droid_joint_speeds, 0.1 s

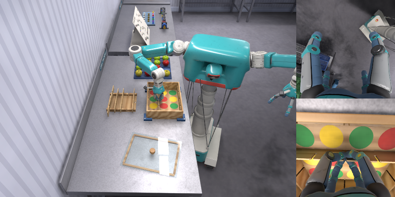R joints 52 78 -50 125 -93 86 82, 372 -317 39, 1 5 -100, -91 41 1, 3, tips 0 -7 121, 8 0 122, 0 9 122, -8 0 123. L joints 109 79 -82 85 -68 105 -59, 467 388 295, 1 0 -100, 0 -100 0, 126, tips 0 73 123, 73 0 123, 0 -73 123, -73 0 123. Torso joints 394. Base. Camera 1463 4 1067, -70 -26 -67, -34 94 0

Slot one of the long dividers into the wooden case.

[0.00, 0.00, 0.00, 0.00, 0.00, 0.00, 0.00, 1.00, 0.000, -0.140, 0.080, 0.220, 0.000, 0.160, 0.000, 0.210, 0.150, -0.230, 0.000, 0.160, 0.00, 0.00, 0.00, 0.00, 0.00, 0.00, 0.00, 0.00, 0.000, 0.000, 0.000, 0.000, 0.000, 0.000, 0.000, 0.000, 0.000, 0.000, 0.000, 0.000, 0.000, 0.000, 0.000, 0.00]
